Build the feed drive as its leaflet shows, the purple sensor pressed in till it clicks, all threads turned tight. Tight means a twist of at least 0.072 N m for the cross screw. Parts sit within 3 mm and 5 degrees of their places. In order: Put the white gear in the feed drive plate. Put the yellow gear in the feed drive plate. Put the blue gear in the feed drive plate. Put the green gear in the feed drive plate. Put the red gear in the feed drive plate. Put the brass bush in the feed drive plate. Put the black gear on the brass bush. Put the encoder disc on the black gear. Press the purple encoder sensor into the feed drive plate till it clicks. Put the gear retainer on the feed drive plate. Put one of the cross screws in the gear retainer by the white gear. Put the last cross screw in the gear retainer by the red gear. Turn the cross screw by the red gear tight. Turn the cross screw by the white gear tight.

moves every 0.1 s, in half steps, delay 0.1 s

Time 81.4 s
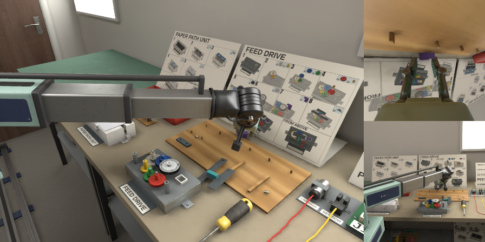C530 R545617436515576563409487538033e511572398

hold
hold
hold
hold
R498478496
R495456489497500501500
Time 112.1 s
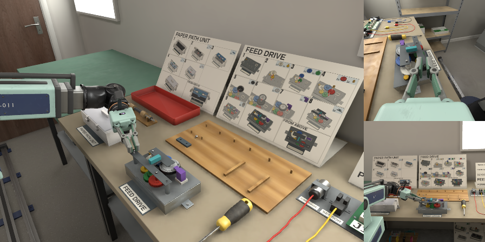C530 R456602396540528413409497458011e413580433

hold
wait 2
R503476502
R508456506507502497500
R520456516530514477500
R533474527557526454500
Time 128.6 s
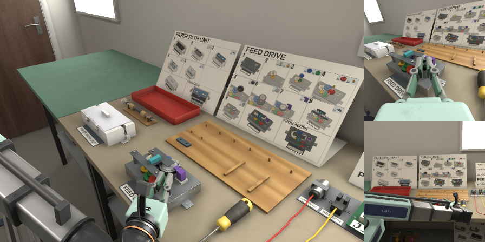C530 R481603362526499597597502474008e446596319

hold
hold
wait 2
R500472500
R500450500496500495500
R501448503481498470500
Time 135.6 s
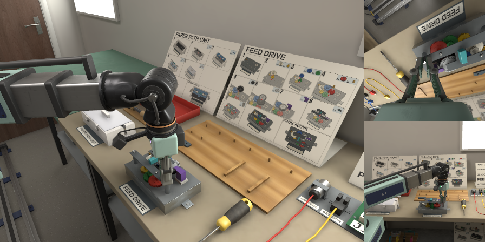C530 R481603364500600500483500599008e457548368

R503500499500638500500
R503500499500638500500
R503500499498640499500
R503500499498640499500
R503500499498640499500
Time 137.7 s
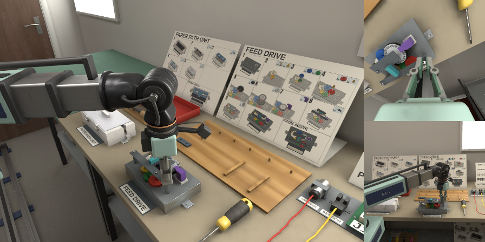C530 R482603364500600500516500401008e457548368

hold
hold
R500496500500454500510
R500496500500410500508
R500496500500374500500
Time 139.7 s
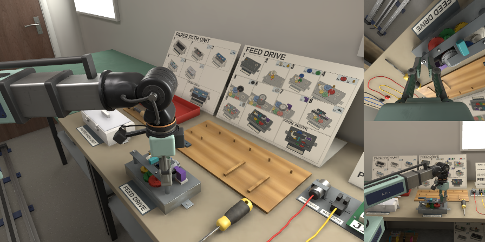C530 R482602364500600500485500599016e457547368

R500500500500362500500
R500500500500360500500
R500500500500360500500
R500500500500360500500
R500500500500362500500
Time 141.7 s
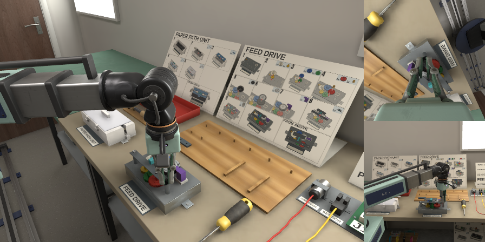C530 R482603364500600500400500498008e457547368

R502500501500640500500
R502498501500640500500
R502498501498638499500
R502498501498638499500
R502498501498640499500
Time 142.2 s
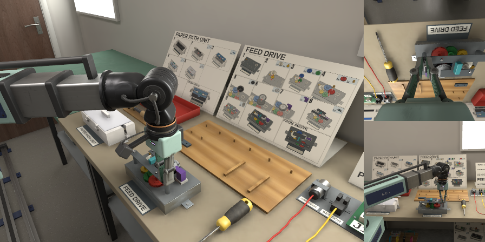C530 R482603364499600500445500584008e457548368

R502498501501640498500
R502498501501640498500
R502498501501640498500
R502498501500640500500
R502498501500640500500
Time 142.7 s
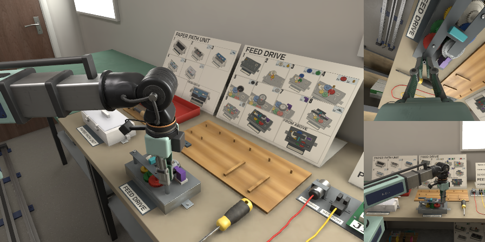C530 R482603364500600500542500591008e457548368

R502498501500638500500
R502498501498638499500
R502498501498638499500
R502498501499640497500
R500498500501640498500
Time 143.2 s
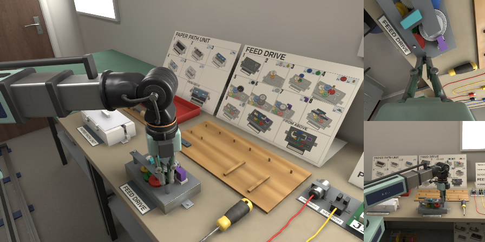C530 R482603364499600499599501512008e457548368

R500498500501640498500
R500498500500640500500
R500498500500640500500
R500498500500640500500
R500498500500632500500
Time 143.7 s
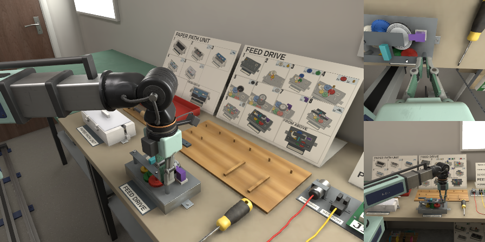C530 R482603364500600500562500422008e457548368

R500498500500594500500
R500498500500550500500
hold
hold
hold
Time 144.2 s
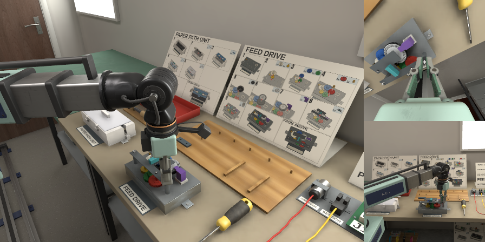C530 R482603364500600500515500401008e457548368

hold
R500498500500456500510
R500498500500410500508
R500498500500374500500
R500498500500364500500
R500500500500362500500
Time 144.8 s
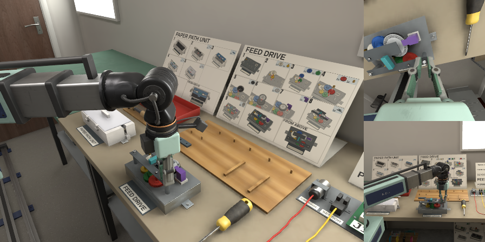C530 R482602364500600500552500415016e457547368

R500500500500360500500
R500500500500360500500
R500500500500360500500
R500500500500362500500
R500500500500362500500
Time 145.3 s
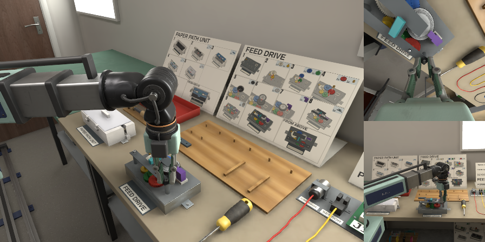C530 R482602364500600500600500499016e457547368

R500500500500360500500
R500500500500360500500
R500500500500360500500
R500500500500360500500
R500500500500360500500
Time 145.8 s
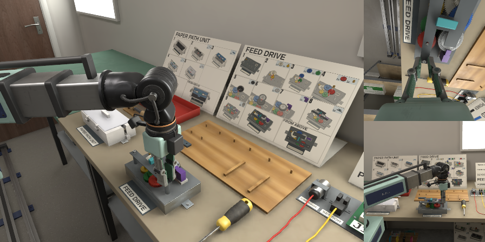C530 R482602364500600500553500585016e457547368

R500500500500360500500
R500500500500362500500
R500500500500362500500
R500500500499360502500
R500500500500360500500
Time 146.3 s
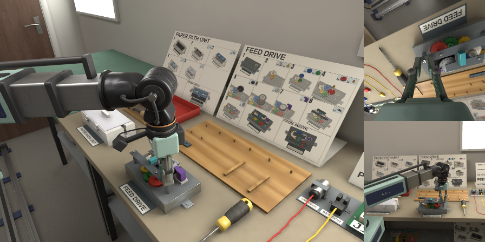C530 R482602364500600500456500590016e457547368

R500500500500360500500
R500500500500362500500
R500500500500360500500
R500500500500360500500
R500500500500360500500
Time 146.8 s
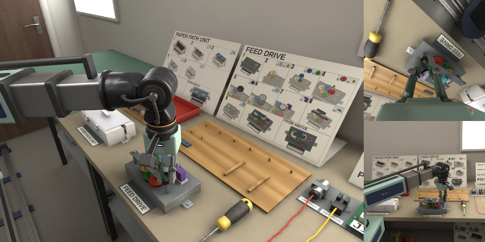C530 R482602364500600500401500510016e457547368

R500500500500362500500
R500500500500360500500
R500500500500368500484
R500500500500406500500
R500500500500458500500
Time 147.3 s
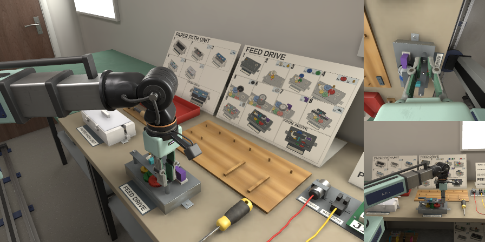C530 R482602364500600500439500421016e457547368

R500500500500528500500
R500500500500584500500
R500500500501622498500
R502500501500636500500
R502500501500638500500
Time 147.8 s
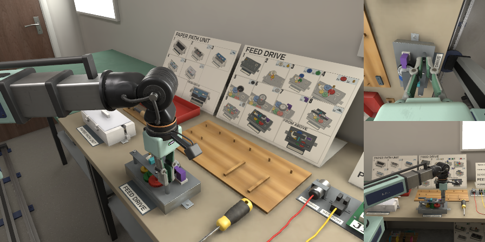C530 R482602364500600500425500433008e457547368

R502500501500638500500
R502500501498640499500
R502500501498640499500
R502500501500640500500
R502500501501638498500
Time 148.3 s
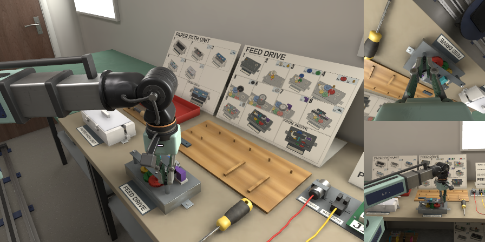C530 R482603364500600500404500528008e457547368

R502500501501638498500
R502500501500640500500
R502500501500640500500
R502500501500640500500
R502500501500640500500
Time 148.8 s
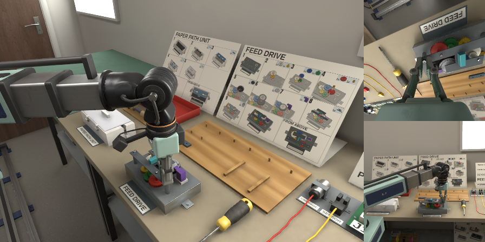C530 R482603364500600500473500596008e457547368

R502500501501640498500
R502500501501640498500
R502500501500638500500
R502498501500638500500
R502498501500638500500
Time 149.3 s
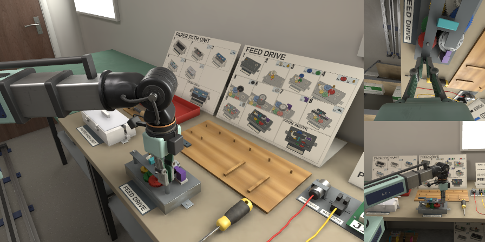C530 R482603364500600500568500573008e457548368

R502498501498640499500
R502498501498640499500
R502498501500640500500
R500498500501640498500
R500498500501640498500
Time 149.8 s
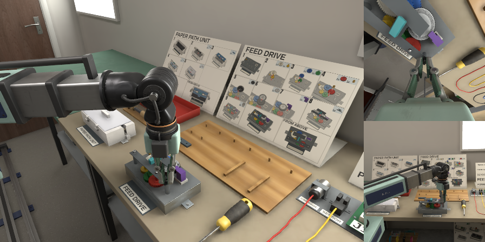C530 R482603364499600500598500481008e457548368

R500498500498640499500
R500498500500638500500
R500498500500632500500
R500498500500594500500
R500498500500552500500
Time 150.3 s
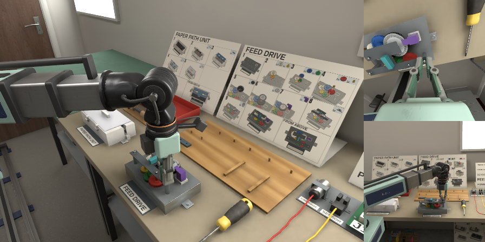C530 R482603364500600500537500407008e457548368

hold
hold
hold
hold
R500498500500454500510
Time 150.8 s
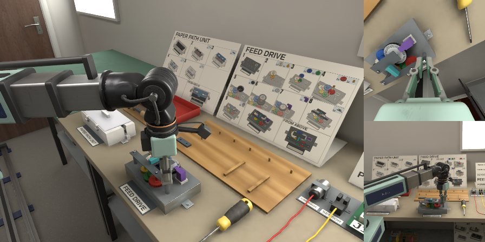C530 R482603364500600500514500401008e457548368

R500498500500408500508
R500498500500374500500
R500500500500364500500
R500500500500362500500
R500500500500360500500
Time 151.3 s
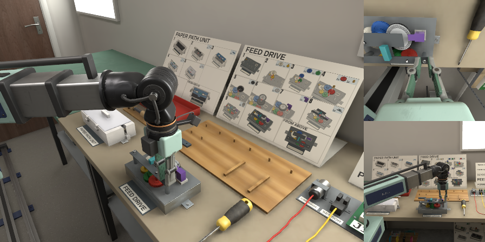C530 R482602364500600500575500434016e457547368

R500500500500360500500
R500500500500360500500
R500500500500360500500
R500500500500360500500
R500500500500360500500
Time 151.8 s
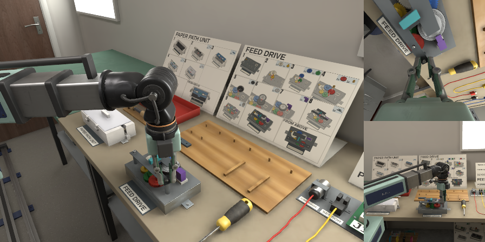C530 R482602364500600500596500529016e457547368

R500500500500360500500
R500500500500360500500
R500500500500360500500
R500500500500362500500
R500500500500362500500
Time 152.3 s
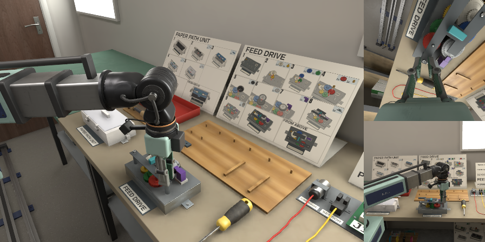C530 R482602364500600500525500597016e457547368

R500500500499360502500
R500500500499360502500
R500500500500360500500
R500500500500360500500
R500500500500360500500
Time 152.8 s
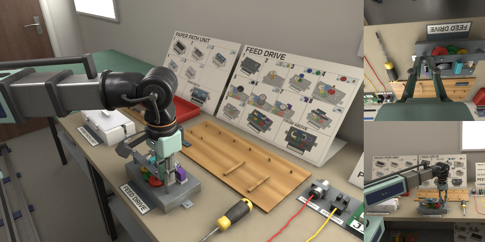C530 R482602364500600500431500572016e457547368

R500500500500360500500
R500500500500360500500
R500500500500360500500
R500500500500360500500
R500500500500360500500
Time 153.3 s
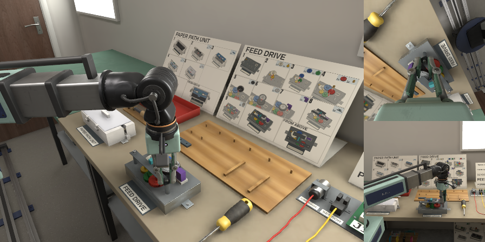C530 R482602364500600500402500479016e457547368

R500500500500360500500
R500500500500368500484
R500500500500406500500
R500500500500458500500
R500500500500528500500
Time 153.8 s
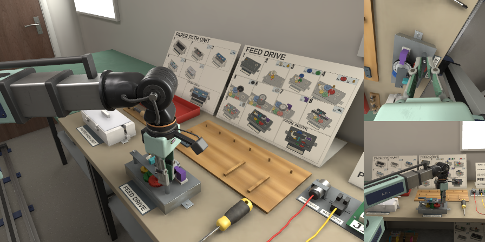C530 R482602364500600500455500411008e457547368

R500500500500586500500
R500500500500622500500
R502500501500636500500
R502500501500638500500
R502500501500638500500
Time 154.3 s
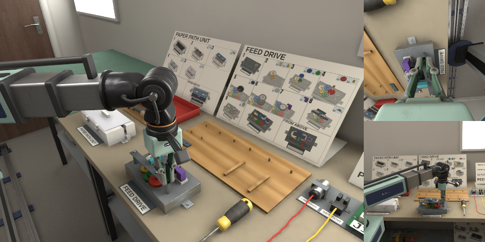C530 R482602364500600500409500458008e457547368

R502500501500640500500
R502500501500640500500
R502500501498640499500
R502500501498638499500
R502500501500638500500
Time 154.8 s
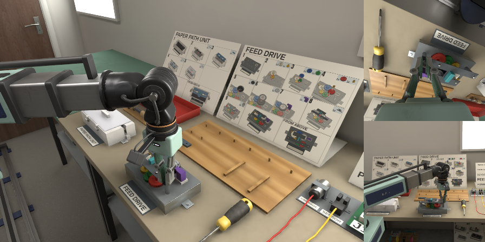C530 R482603364500600500416500555008e457547368

R502500501501640498500
R502500501501640498500
R502500501501640498500
R502500501500640500500
R502500501500640500500
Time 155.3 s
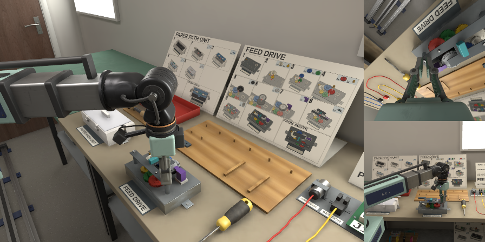C530 R482603364500600500503500600008e457547368

R502500501500640500500
R502500501500638500500
R502500501500638500500
R502500501498638499500
R502500501498640499500
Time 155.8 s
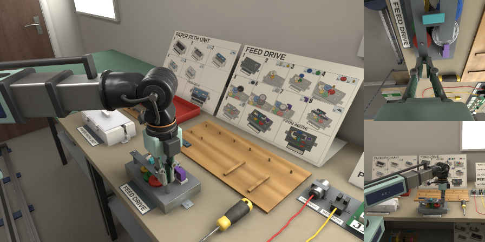C530 R482603364500600500586500551008e457547368

R502498501498640499500
R500498500501640498500
R500498500501640498500
R500498500501640498500
R500498500500640500500
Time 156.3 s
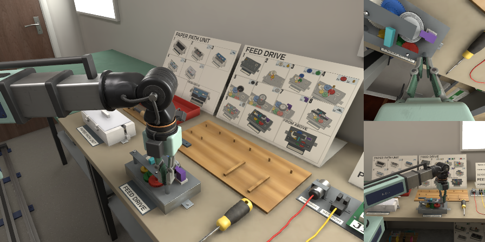C530 R482603364500600500588500453008e457547368

R500498500500640500500
R500498500500632500500
R500498500500594500500
R500498500500550500500
hold
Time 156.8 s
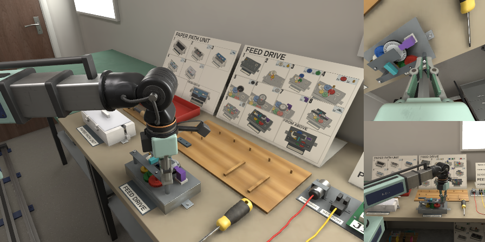C530 R482603364500600500519500402008e457548368

hold
hold
hold
R500498500500456500510
R500498500500410500508
R500498500500374500500
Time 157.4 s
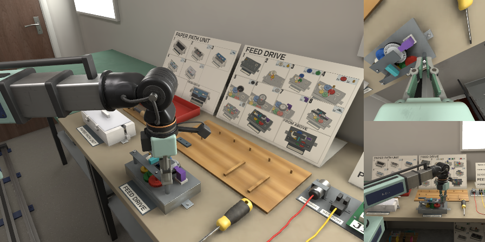C530 R482603364500600500520500402008e457548368

R500500500500364500500
R500500500500362500500
R500500500500360500500
R500500500500360500500
R500500500500360500500
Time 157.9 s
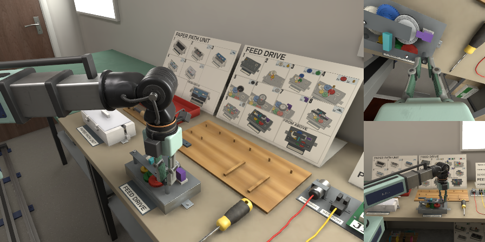C530 R482602364500600500592500460016e457547368

R500500500500362500500
R500500500500360500500
R500500500500360500500
R500500500500360500500
R500500500500362500500
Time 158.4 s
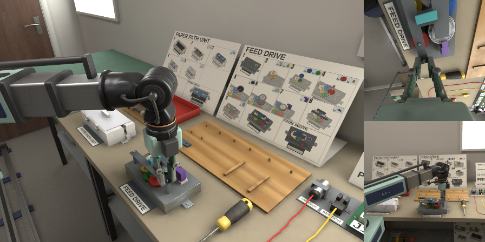C530 R482602364500600500582500557016e457547368

R500500500500362500500
R500500500500360500500
R500500500500360500500
R500500500500360500500
R500500500500360500500
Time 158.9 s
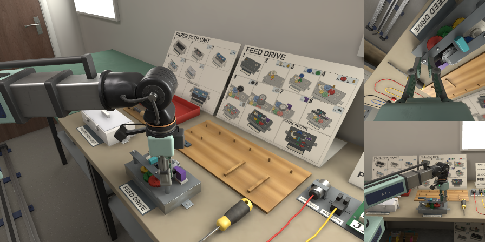C530 R482602364500600500495500600016e457547368

R500500500500360500500
R500500500500362500500
R500500500500362500500
R500500500498362499500
R500500500498360499500
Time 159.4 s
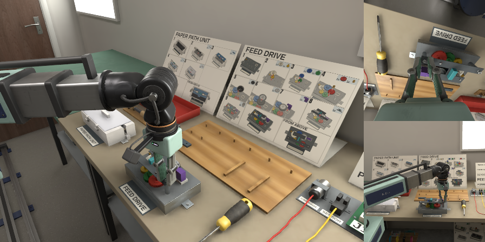C530 R482602364500600500412500548016e457547367

R500500500500360500500
R500500500500360500500
R500500500500360500500
R500500500500360500500
R500500500500368500500
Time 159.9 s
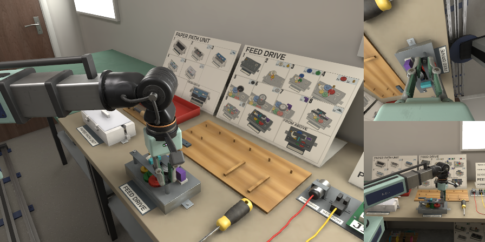C530 R482602364500600500413500451016e457547368

R500502500500406500500
R500504500500450500500
hold
hold
hold
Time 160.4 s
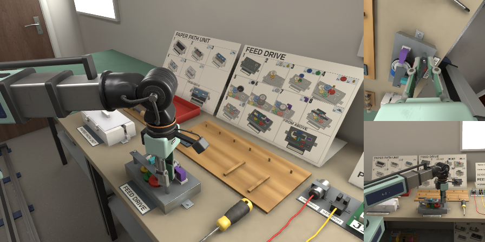C530 R482603364500600500458500409016e457548368

R500502500500500500484
hold
hold
hold
R502500501500506500500
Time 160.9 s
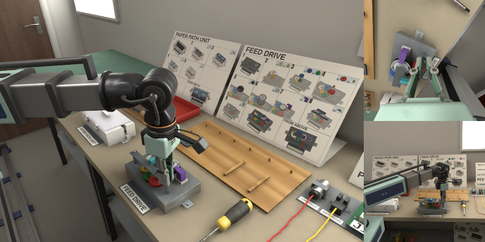C530 R482603364500600500458500409008e457548368

R502500501500542500500
R502500501500582500500
R500500500500612500500
R502500501500624500500
R502500501500628500500
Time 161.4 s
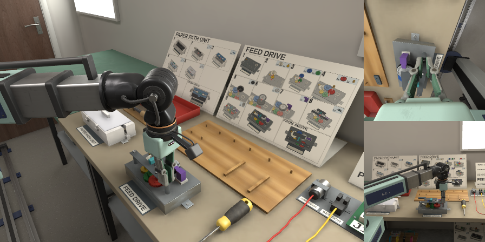C530 R482603364500600500428500430008e457548368

R502500501500628500500
R502500501500628500500
R502500501500628500500
R502500501500628500500
R502500501498620499500
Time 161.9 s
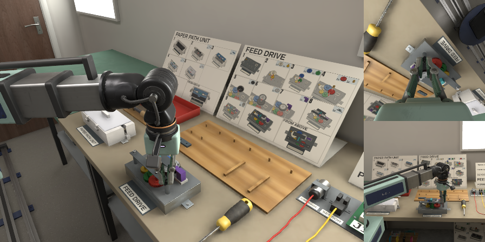C530 R482603364500600500401500516008e457548368

R502500501500586500500
hold
R502500501500516500500
hold
hold
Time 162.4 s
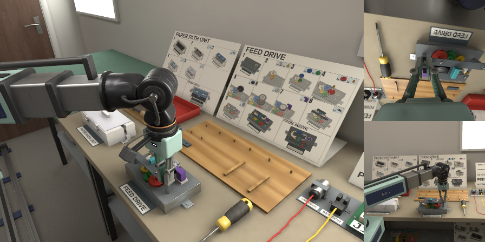C530 R482603364500600500425500566008e457548368

hold
R502500501501500498510
R502500501501500498508
hold
R500502500500498500500
